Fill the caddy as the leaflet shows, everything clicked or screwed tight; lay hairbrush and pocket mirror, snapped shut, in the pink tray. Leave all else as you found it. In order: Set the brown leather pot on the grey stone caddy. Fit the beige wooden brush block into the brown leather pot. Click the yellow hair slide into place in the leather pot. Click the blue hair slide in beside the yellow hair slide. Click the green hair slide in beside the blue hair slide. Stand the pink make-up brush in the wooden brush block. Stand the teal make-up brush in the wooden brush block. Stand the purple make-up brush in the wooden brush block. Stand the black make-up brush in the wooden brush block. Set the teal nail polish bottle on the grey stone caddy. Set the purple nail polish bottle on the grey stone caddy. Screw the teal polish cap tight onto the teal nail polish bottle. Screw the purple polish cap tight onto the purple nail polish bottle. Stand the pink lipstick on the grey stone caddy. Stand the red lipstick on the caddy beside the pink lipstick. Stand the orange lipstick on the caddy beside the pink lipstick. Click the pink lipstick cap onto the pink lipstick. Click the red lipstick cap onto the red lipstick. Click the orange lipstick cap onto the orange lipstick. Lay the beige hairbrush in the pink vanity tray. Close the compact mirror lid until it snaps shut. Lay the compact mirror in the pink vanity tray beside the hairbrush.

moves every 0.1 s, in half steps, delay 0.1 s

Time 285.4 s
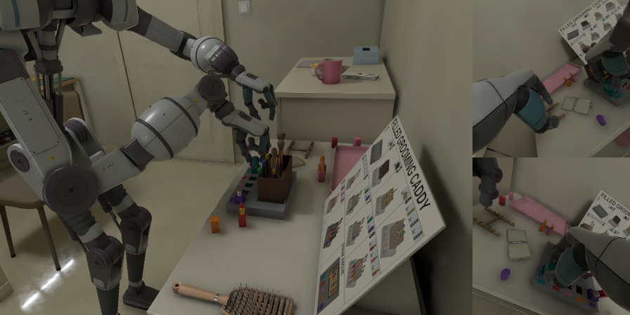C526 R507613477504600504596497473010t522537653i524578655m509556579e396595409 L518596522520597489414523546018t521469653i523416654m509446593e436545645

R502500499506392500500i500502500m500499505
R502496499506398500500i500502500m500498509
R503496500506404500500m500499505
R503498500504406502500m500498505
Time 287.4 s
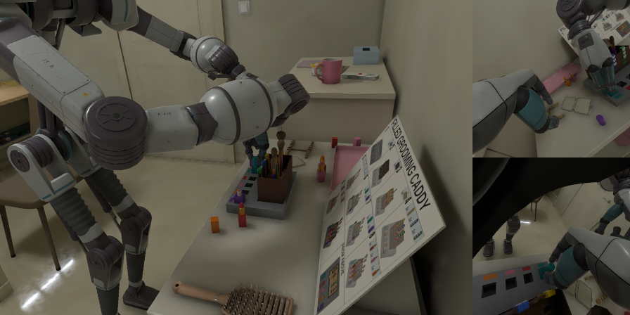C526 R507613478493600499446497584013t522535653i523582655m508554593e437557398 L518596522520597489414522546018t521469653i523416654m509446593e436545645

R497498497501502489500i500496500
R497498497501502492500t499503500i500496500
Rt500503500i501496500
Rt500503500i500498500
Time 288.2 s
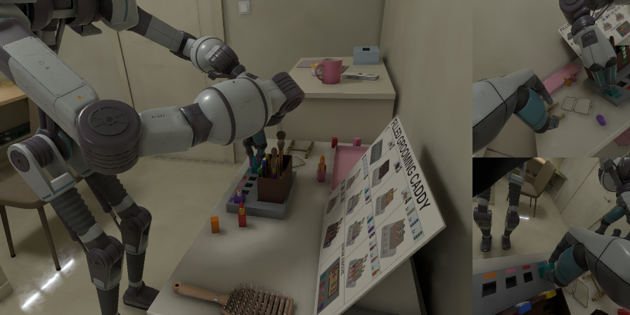C526 R507613477500600500447500585005t521539653i524576655m508554592e434558395 L518596522520597489414522546018t521469653i523416654m509446593e436545645

Rt501511497i502489497m500500496
R500500500500504500500m500500496
R500502500500522500500i501489497m500500496
R500502500500546500500m500500496
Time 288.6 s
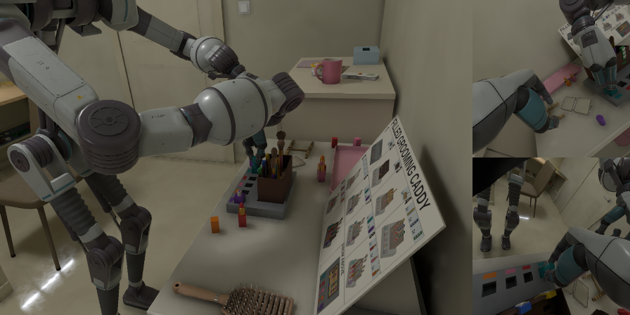C526 R507613477500600500448500585004t522540653i524575655m509554586e434558395 L518596522520597489414522546018t521469653i523416654m509446593e436545645

R500502497499576498500e442526450
R499502498499594498500m500500496
R499502498502600499500
R499502498503600497500
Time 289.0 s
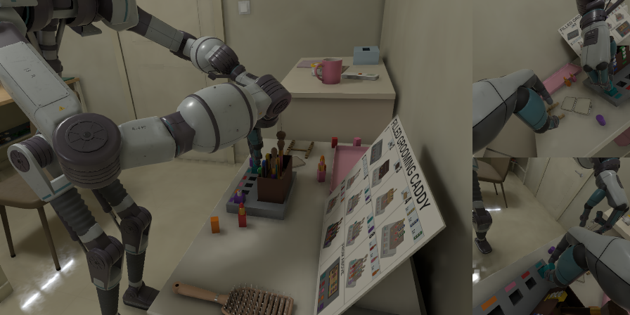C526 R507613477499600498493502600004t521540653i524575655m509554582e424563387 L518596522520597489414522546018t521469653i523416654m509446593e436545645

R499502498502598496500t502511497m500502498
R498502501500594497500
R498502501500594497500
R498502501500594497500
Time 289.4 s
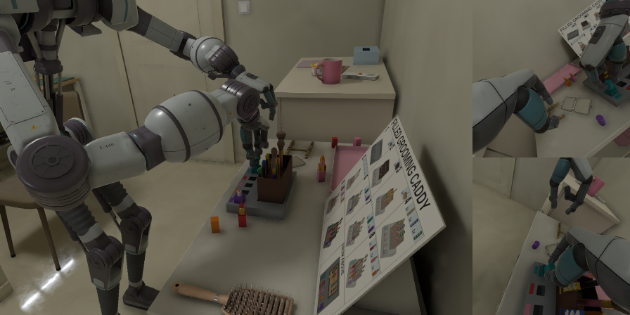C526 R507613477499600500558501581005t521540653i524575655m509556579e410570381 L518596522520597489414523546018t521469653i523416654m509446593e436545645

R497502500500596497500
R498502501499600498500
R500502500496606498500
R498502501496608498500
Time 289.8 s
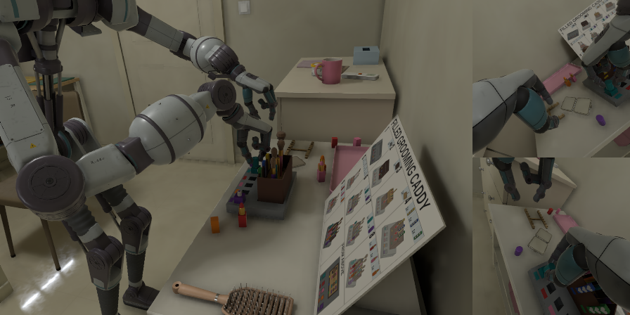C526 R507613477499600502596501527005t521540653i524575655m509556579e402583390 L518596521520597489414522546018t521469653i523416654m509446593e436545645

R498502501496600498500
R498502501494580500500e512534595
R500502503496554501500
R498502501496528501500
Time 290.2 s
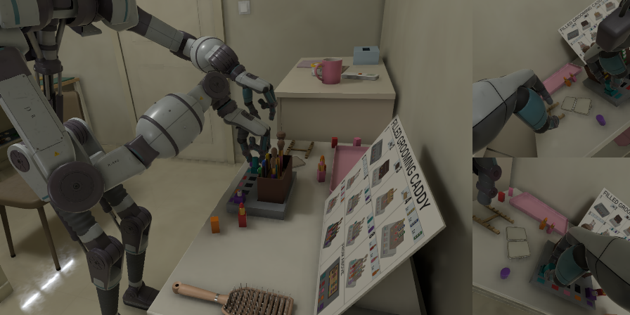C526 R507613477500600503592501460005t521540653i524575655m509556579e401594412 L518596522520597489414522546018t521469653i523416654m509446593e436545645

hold
R500502500497504500500
hold
hold
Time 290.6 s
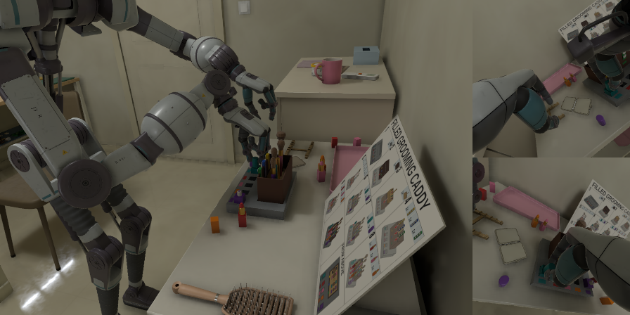C526 R507613477500600501586500448005t521540653i524575655m509556579e402595416 L518596521520597489414522546018t521469653i523416654m509446593e436545645

hold
R500500500t502506499i501494499
Rt500501500i500499500
Rt500499500i500501500
R500500500500496500500
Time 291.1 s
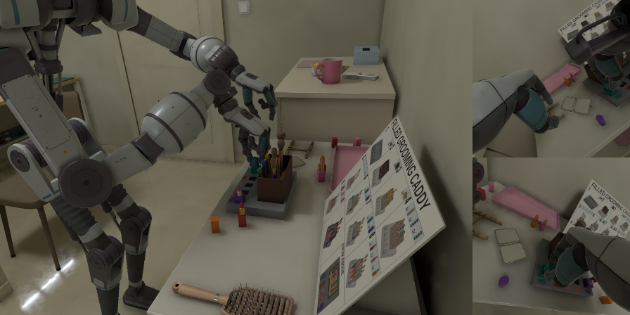C526 R507613477500600501585500448007t521539653i524576655m509556579e402595417 L518596522520597489414522546018t521469653i523416654m509446593e436545645

R500500500500480500500t500499500i500501500
R499500498500460500500
R500500497500430500500t500496500i499504500e490470414
R502500499501406502500i499504499
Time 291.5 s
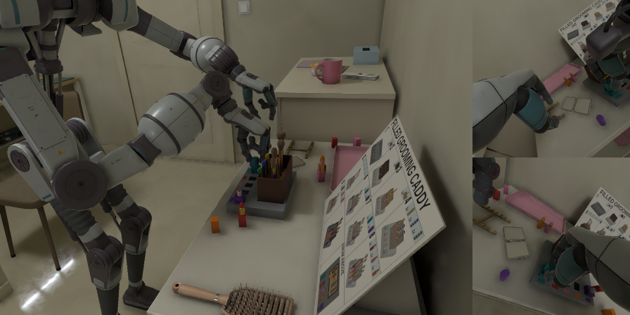C526 R507613477500600500594500466009t521537653i524578655m509556579e402594412 L518596522520597489414522546018t521469653i523416654m509446593e436545645

R502498496503396500500t500498499e500438382
R500498497504394502500t501500500m500500502
R502498499506396500500i500501500m500500507
R503498500506400500500t500500501m500500507
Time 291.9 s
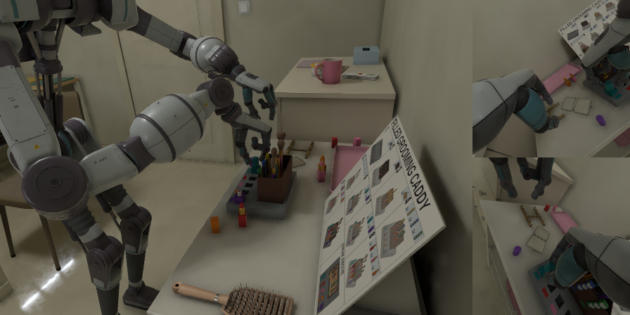C526 R507613477499600498593501537013t521535653i523581654m509556580e403583391 L518596521520597489414522546018t521469653i523416654m509446593e436545645

R502498499506404500500m500496507
R502496499504406502500m500498506
R502498499504406502500m500500506
R504498499504406502500
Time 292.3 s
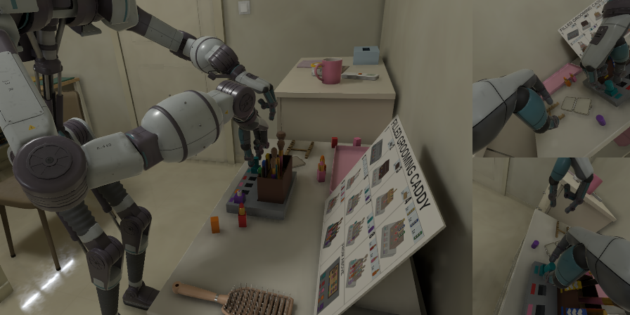C526 R507613477501600498548501588012t521535654i523582654m509553589e411569380 L518596521520597489414522546018t521469653i523416654m509446593e436545645

R504498502503404503500
R503496503501400504500
R503498503501402504500
R503498500500418503500
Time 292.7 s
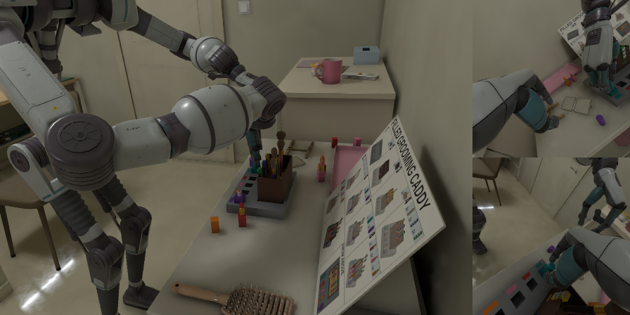C526 R507613477501600500481501598013t521535654i523582654m509554592e424561385 L518596521520597489414522546018t521469653i523416654m509446593e436545645

R501498502500442503500
R500496500500468503500
R500498500498486501500
hold
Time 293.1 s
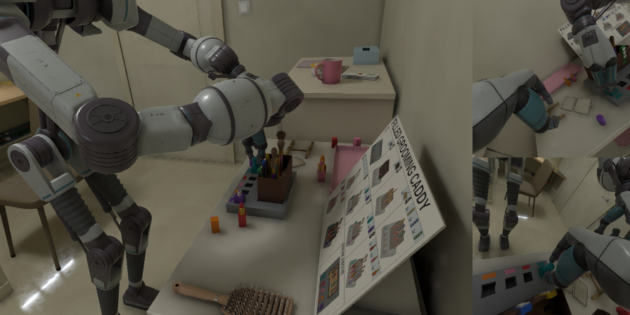C526 R507613477500600501448499585013t521535654i523582654m509554592e434557394 L518596522520597489414522546018t521469653i523416654m509446593e436545645

hold
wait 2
Rt500504500
Rt500506500i500497501
R498500501t500506500
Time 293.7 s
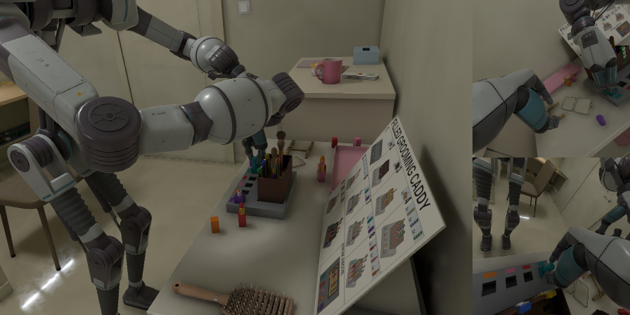C526 R507613477500600500447500585012t521536654i523582654m509554592e435556394 L518596522520597489414522546018t521469653i523416654m509446593e436545645

Rt500506500i500495500
R500500500t500503500i501493500
Rt500502499i500497499
Rt501506498i501494498m500500499
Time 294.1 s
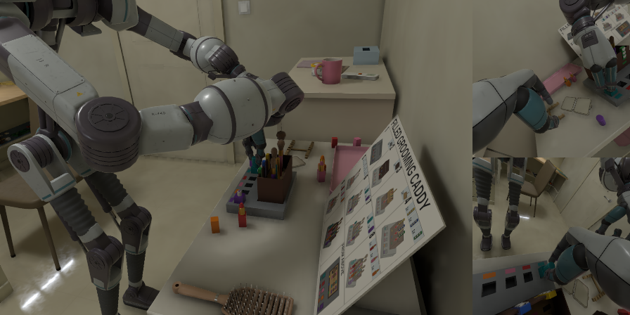C526 R507613477500600500447500585005t521541654i523578656m509554592e435556394 L518596522520597489414522546018t521469653i523416654m509446593e436545645

Rt501512496i501490497m500499496
Rt501514496i502488497
Rt501512496m500500496
Ri502487496m500500496
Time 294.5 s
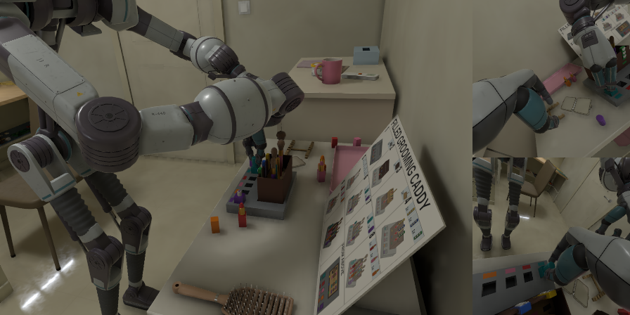C526 R507613477500600500447500585003t521542653i523577655m509554589e435556394 L518596522520597489414522546018t521469653i523416654m509446593e436545645

Rm500500496
R500500500500510500500m500500496
R500502500500528500500
R499502498500554500500i502488497m500500496
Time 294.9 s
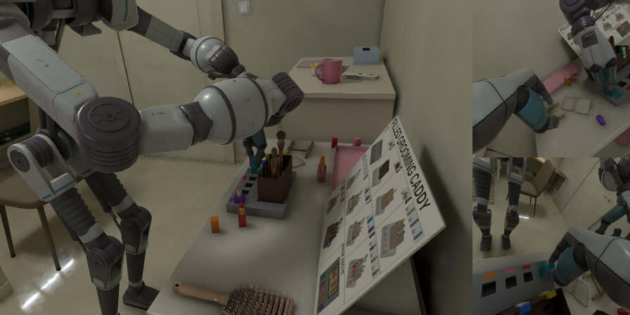C526 R507613478500600500449500586003t521541653i524577655m509554584e435557394 L518596522520597489414522546018t521469653i523416654m509446593e436545645

R499502498502582499500
R499502498502598499500e423530440
R499502498502598499500t502512497m500501498
R499502498502594499500
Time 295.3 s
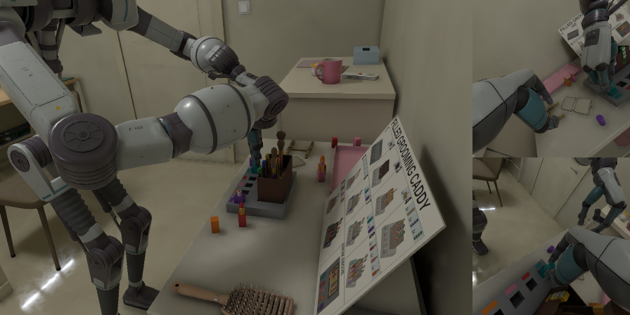C526 R507613477499600499498501600003t520541653i524576655m509554580e423562385 L518596522520597489414522546018t521469653i523416654m509446593e436545645

R497502500502592499500
R497502500500590497500t503513497i501489497m500501499
R498502501500592497500
R498502501500592497500
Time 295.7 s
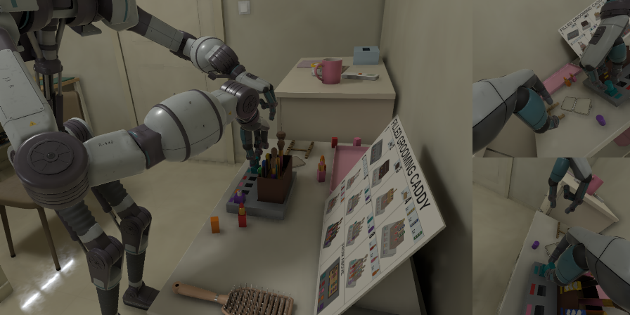C526 R507613477498600500559501580004t520541653i524576655m509555579e411568379 L518596522520597489414522546018t521469653i523416654m509446593e436545645

R498502501499596498500
R498502501497602497500
R500502503496608498500
R500502503496608498500
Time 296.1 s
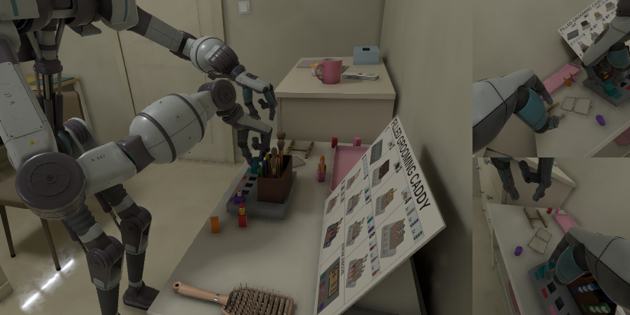C526 R507613477499600502597501525004t521541653i523577655m509556578e403581389 L518596521520597489414522546018t521469653i523416654m509446593e436545645

R500502503496596498500
R498500501494576500500
R498500501494552500500
R498502501496528501500
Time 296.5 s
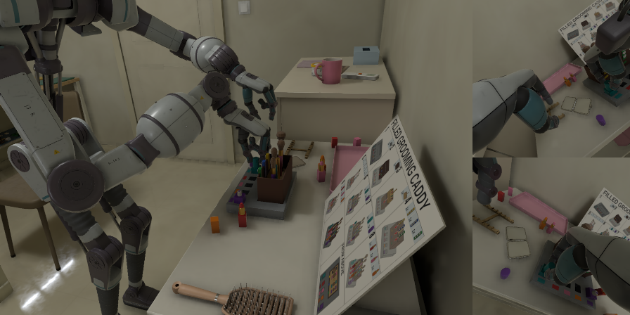C526 R507613477500600502591501460004t521541653i523577655m509556578e402593410 L518596522520597489414522546018t521469653i523416654m509446593e436545645

hold
hold
hold
R500500500t502507498i501494498
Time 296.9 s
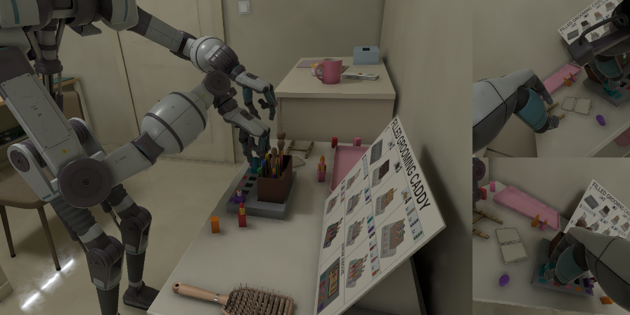C526 R507614477500600501586500449004t521541653i523577655m509556578e403594415 L518596521520597489414522546018t521469653i523416654m509446593e436545645

R500498500t499500500i500499500
Rt500499500i500501500
R500498500500498500500
R500500500500482500500t500499500i500501500e498492473
R500500500500460500500
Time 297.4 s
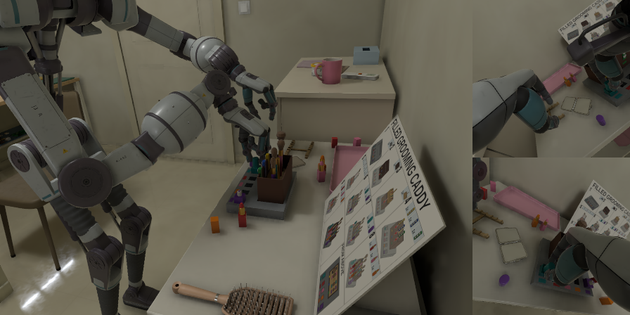C526 R507613477500600500587500450007t521539654i523579655m509556578e403594415 L518596522520597489414522546018t521469653i523416654m509446593e436545645

R502500499500430500500t500495500i499504500m500500501
R500500497503408500500t500494499i499505499m500500502e489452391
R500500497503396500500t501496499i500503499m500498509
R500498497503392500500i500500499m499500509
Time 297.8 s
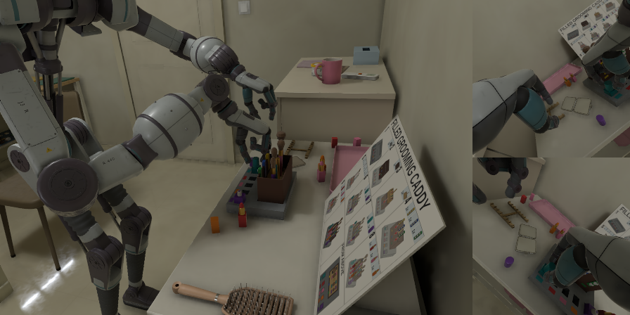C526 R507613477500600499600500500014t521535653i523583655m509556580e402588400 L518596522520597489414523546018t521469653i523416654m509446593e436545645

R500500500504396502500i500499500m499500508
R502498499506400500500m500500503
R502498499507404502500m500500503
R503498497505408503500m500500503
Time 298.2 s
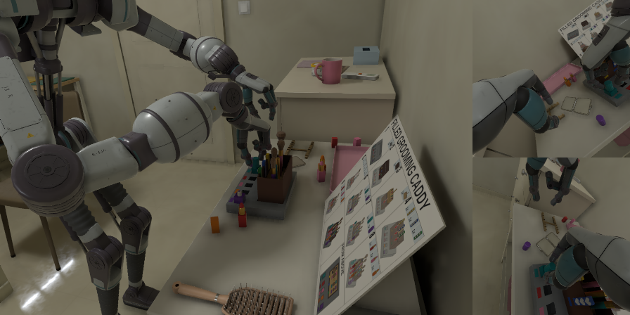C526 R507614477501600498574501567014t521534653i523583655m509555589e407574382 L518596522520597489414522546018t521469653i523416654m509446593e436545645

R503498500504410502500
R503500500504408502500m500500502
R501500502503406503500
R501498502503400503500
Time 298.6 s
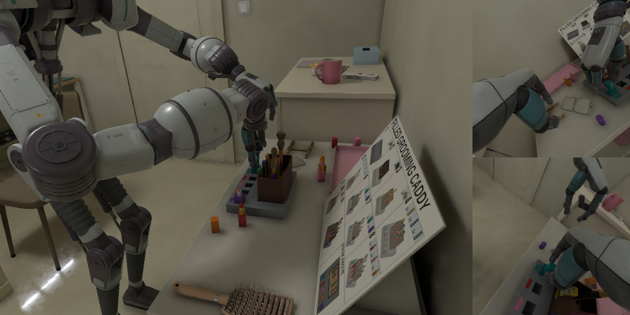C526 R507614477501600499518500598014t521534653i523582655m509555592e417563380 L518596521520597489414522546018t521469653i523416654m509446593e436545645

R500500503500400503500
R501498502500416503500
R503498503500438503500
R501500502500464503500
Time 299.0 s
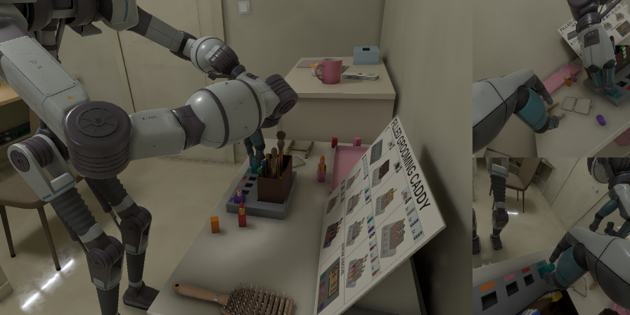C526 R507613477501600501457500590014t521534653i523582655m509555592e431557390 L518596522520597489414522546018t521469653i523416654m509446593e436545645

R500500500498484501500
hold
hold
hold
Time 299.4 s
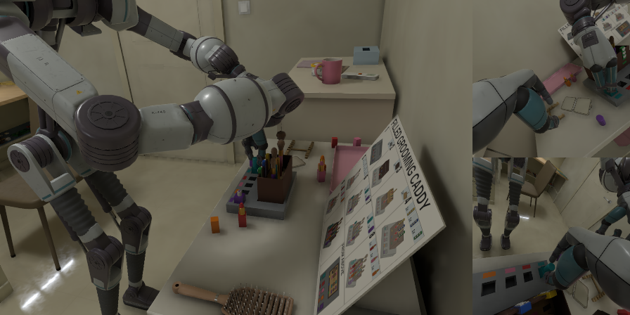C526 R507613477500600500447500585014t521534653i523582655m509555592e435555394 L518596521520597489414522546018t521469653i523416654m509446593e436545645

Ri500499500
Rt500503500i501496500
hold
Rt500503500i500496500
Rt500503500i500496500
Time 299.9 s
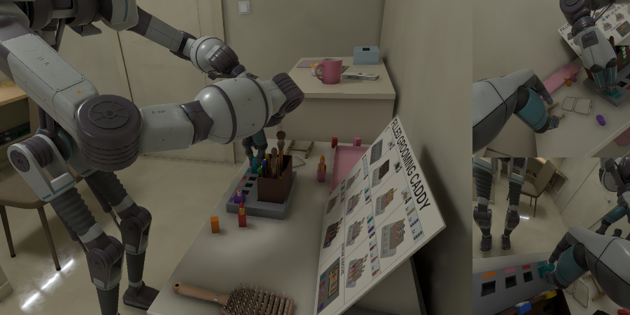C526 R507613478500600500447500585009t522537653i524579655m509555593e435555394 L518596522520597489414522546018t521469653i523416654m509446593e436545645

Ri500496500
Rt500503500i500498500
Rt500502500i501497499
Rt500506498i501493497m500500497
Rt501510497i502489496m500499496
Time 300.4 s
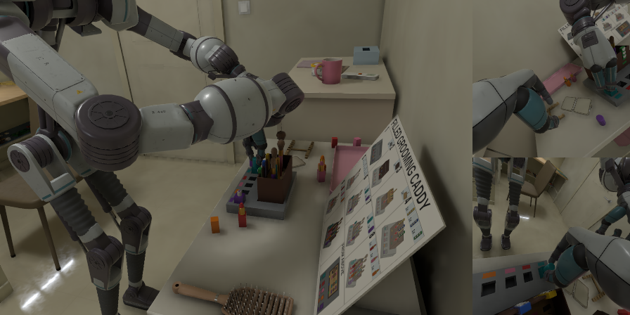C526 R507613478500600500447500585007t522538653i524576655m509555593e435555394 L518596522520597489414522546018t521469653i523416654m509446593e436545645

Rm500500496
R501500502498502501500i501491498m500500496
R501500502498518501500m500500496
R500502500500540500500m500500496e471512469
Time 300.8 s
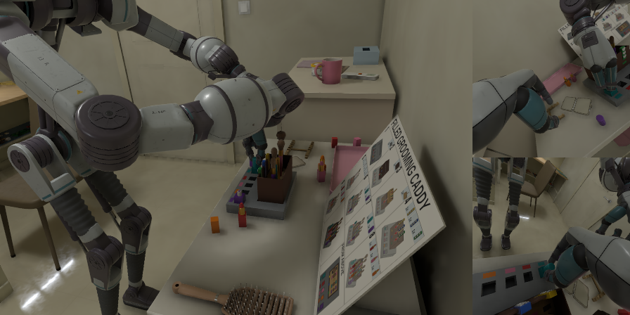C526 R507614478500600500447500585005t522539653i524575654m509555588e436555394 L518596522520597489414522546018t521469653i523416654m509446593e436545645

R499504498502570499500m500500496
R497502497502592499500
R497502497502600499500m500500496
R499502498502598499500
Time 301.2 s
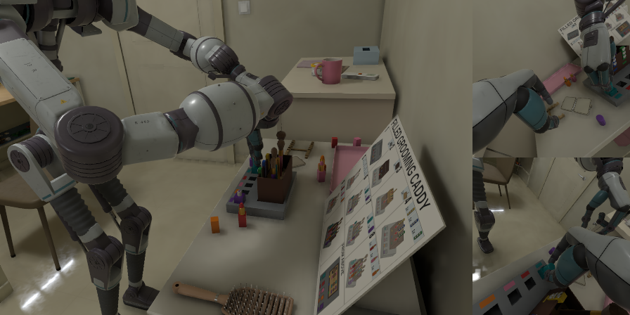C526 R507614478499600499489501599005t522539653i524575654m509555583e426559385 L518596522520597489414522546018t521469653i523416654m509446593e436545645

R500502500502592499500
R500502500500588497500m500501498
R500502500500586497500
R497502500500588497500
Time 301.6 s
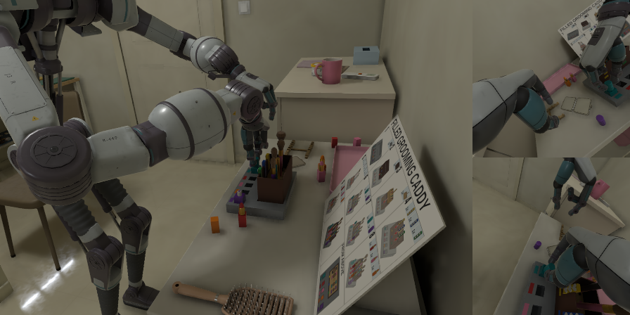C526 R507614477498600500552501585005t521539653i524575654m509555579e414565379 L518596522520597489414523546018t521469653i523416654m509446593e436545645

R497502500500590497500
R498502501499596498500
R498502501497602497500
R498502501496608498500
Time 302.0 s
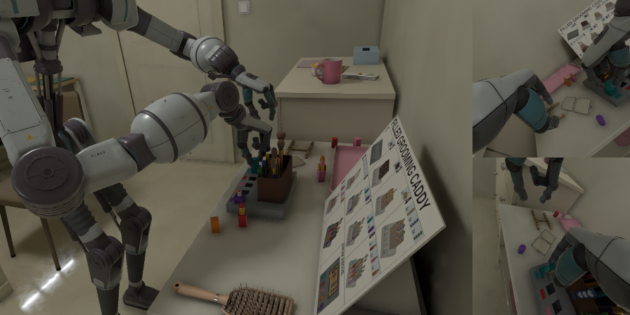C526 R507614477499600502596501528005t520539652i524575654m509556578e404581389 L518596522520597489414522546018t521469653i523416654m509446593e436545645

R499502498496608498500e501564612
R499504498496592498500
R499504498494570500500t503510498i501492498
R498504501496542501500
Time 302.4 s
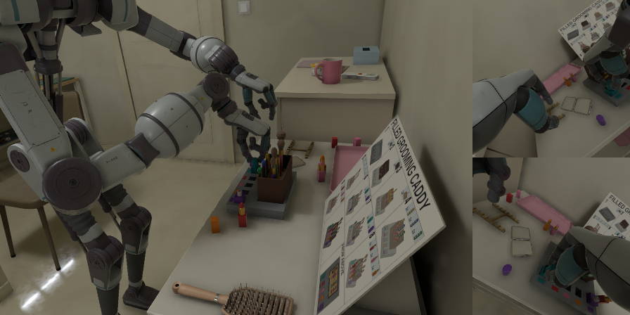C526 R507613477500600503594501467003t521540652i524572654m509556578e403590405 L518596522520597489414522546018t521469653i523416654m509446593e436545645

R499504498496522501500i501492498
R497504497t501507498i501491497
hold
Ri501492498
